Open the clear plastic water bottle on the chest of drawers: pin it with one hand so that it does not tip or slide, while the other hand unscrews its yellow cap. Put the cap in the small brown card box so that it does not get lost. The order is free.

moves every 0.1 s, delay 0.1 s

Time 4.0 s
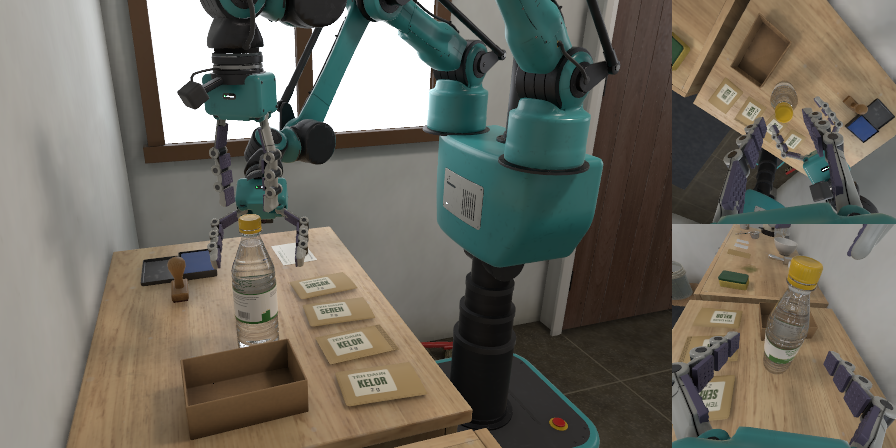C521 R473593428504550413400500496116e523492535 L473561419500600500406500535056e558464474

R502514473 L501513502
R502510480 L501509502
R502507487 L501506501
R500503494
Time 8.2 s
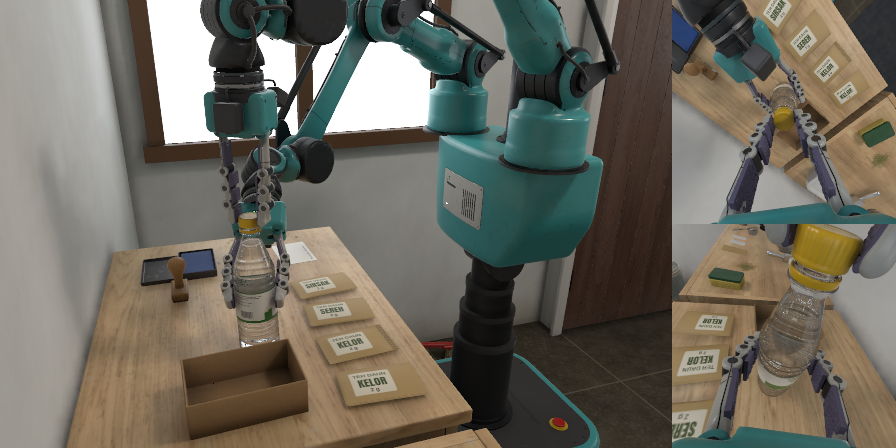C521 R473598417504550414400500496059e524502529 L473566419500600501598500482030e556465473

L501498500499431500500
L501498500499430500500
L500498500499430500500
L500498501499430500500
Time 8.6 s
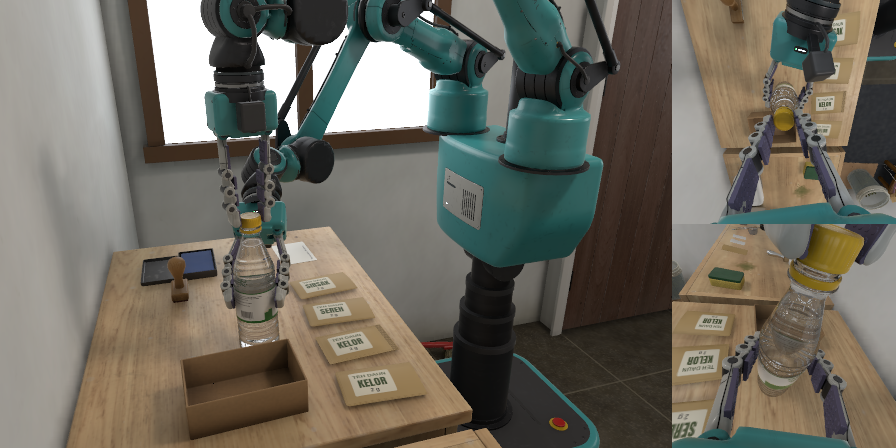C521 R473598417504550414400500496059e524502529 L473566419500600500583500556030e557465473

L500498501500430500500
L501498501500433500500
L501497500500444500500
L501496500499458500500
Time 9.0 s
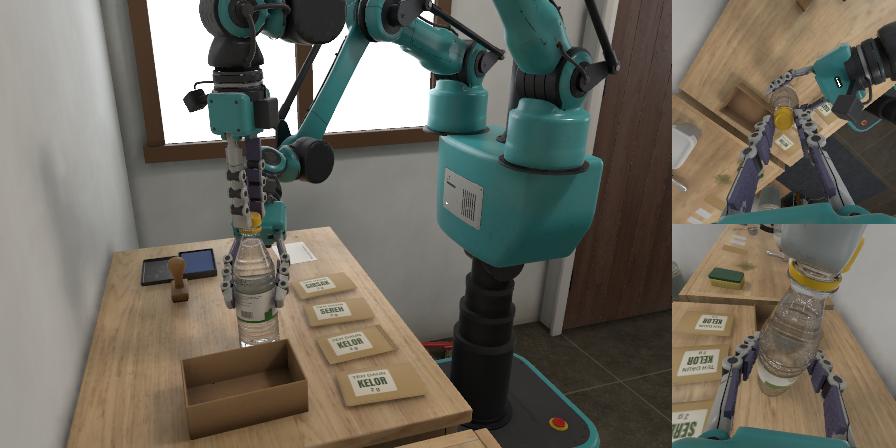C521 R473598417504550414400500496059e524502529 L473565419501600500521500598030e556465473

L500495500499475500500
L500496501
hold
hold
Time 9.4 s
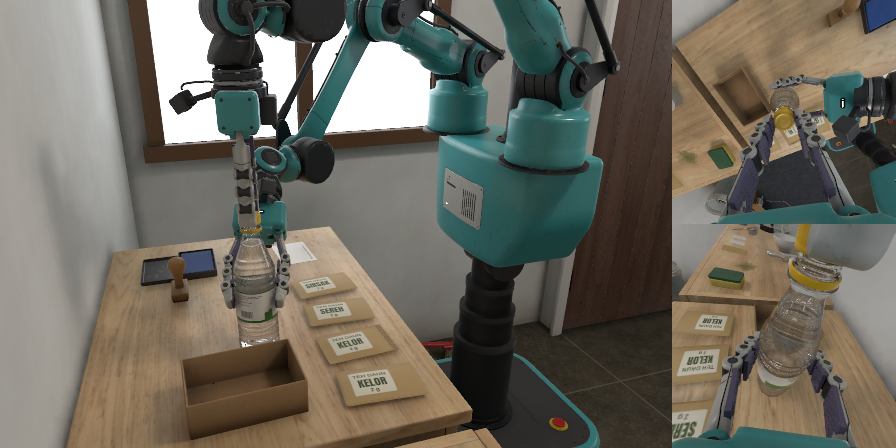C521 R473598417504550414400500496059e524502529 L473565419501600500493500600030e556465473

L501498501
hold
L501495501
L501491501
L501482499
L501472496500501501500
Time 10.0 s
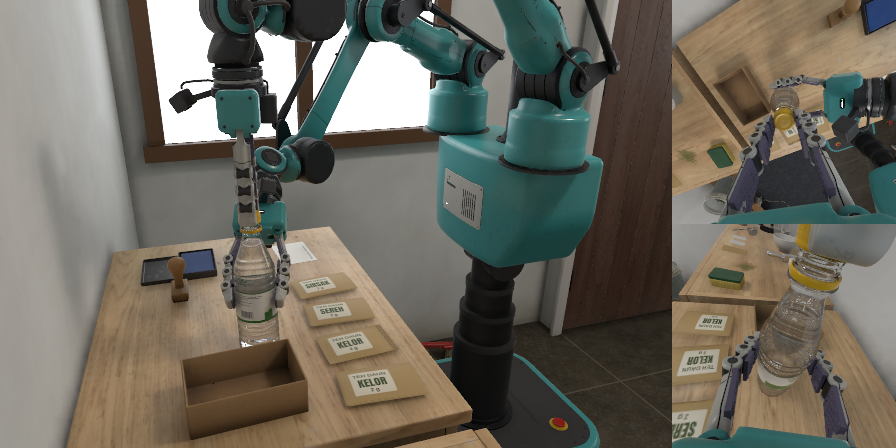C521 R473598417503550414400500496059e524502529 L473564419501600500492500600030e557465473

L501469489500505501500
L501474479500512500500
L501484471500518500500
L501494467500522500500
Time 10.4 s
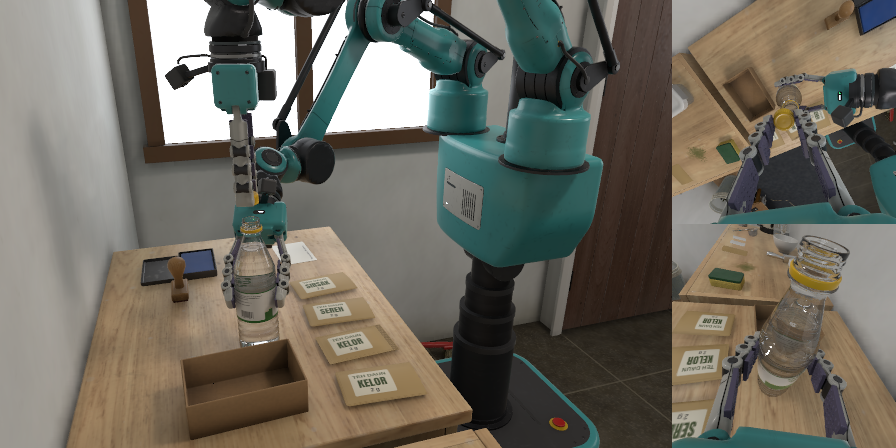C521 R473598417503550413400500496059e524502529 L473556416500600500497500600030e558464473

L502502467500523500500
L502509469500524500500
L501516470499524500500
L501524471499524501500
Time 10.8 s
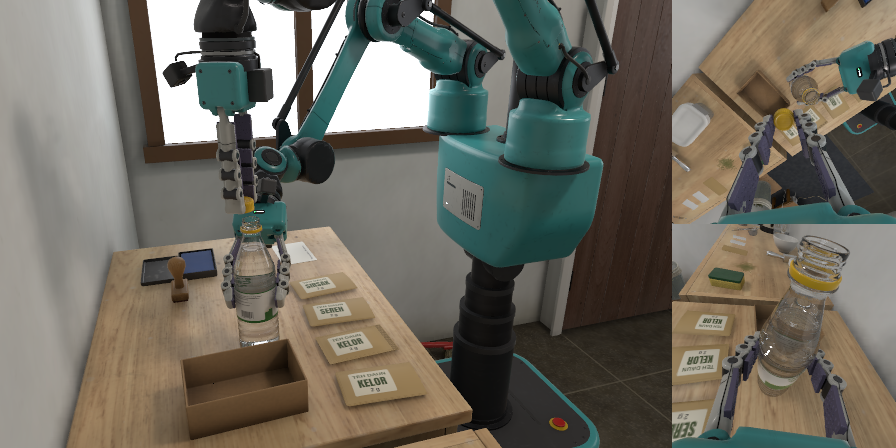C521 R473598417503550413400500496059e524502529 L473556405501600501523499597030e556469467

L501535473499523501500
L501547476500520500500
L501557481500515500500
L501564486500510500500
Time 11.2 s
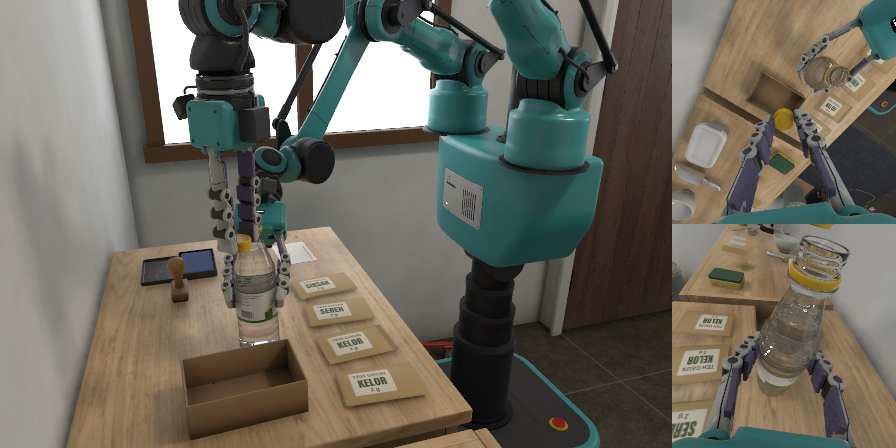C521 R473598417503550413400500496059e524502529 L473567395500600500547500588030e553476461

L501564491
L502560495
L501549499
L501536501
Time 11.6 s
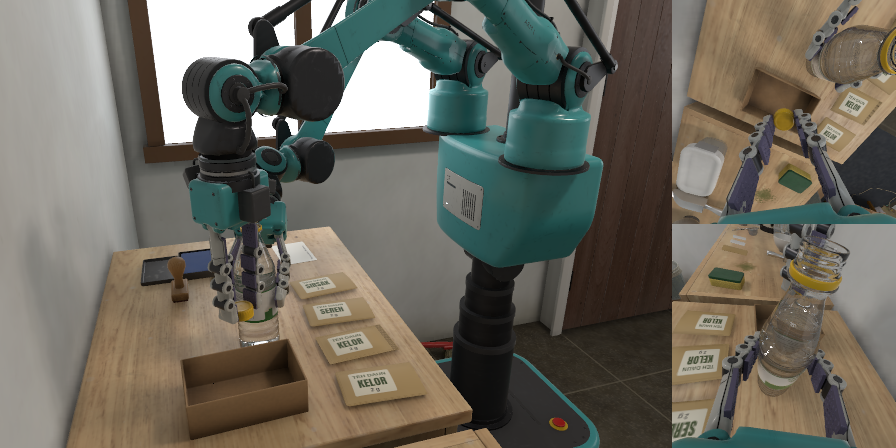C521 R473598417503550413400500496059e524502529 L473588391500600500555500584030e549487455

L501521501
L501510501
L501502501
hold
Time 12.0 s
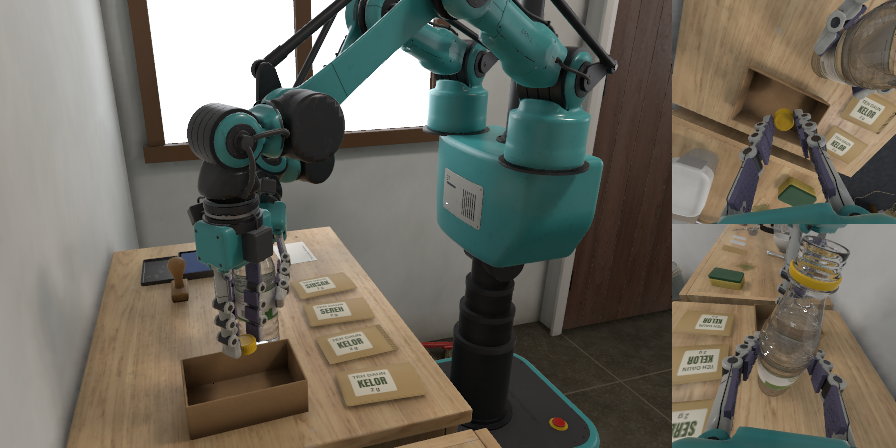C521 R473598417503550413400500496059e524502529 L473598391500600500555500584030e547492453

hold
R501498501500500500540 L500503501
R501498501500500500540 L499509500
R501498501500500500540 L499519500
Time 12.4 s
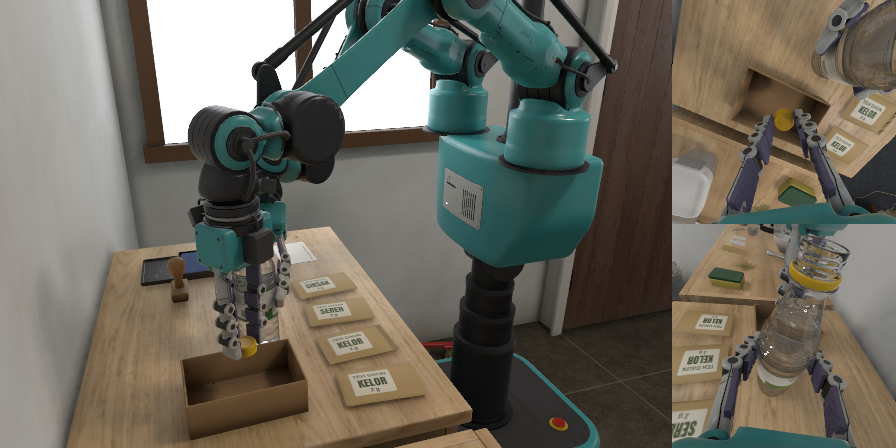C521 R473598417503550413400500496059e524502529 L473598391500600500555500584030e546492453

R501498501500500500540 L500526501
R500498501500500500520 L500530501
L501529501
L501525501
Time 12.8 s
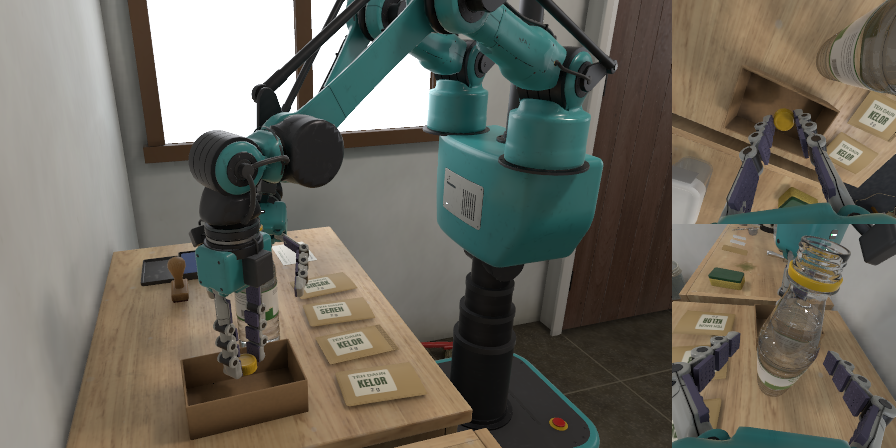C521 R473598417503550413400500496116e524502529 L473607390500600500555500584030e545497452

L501520501
L501514501
L501508502
L500504501
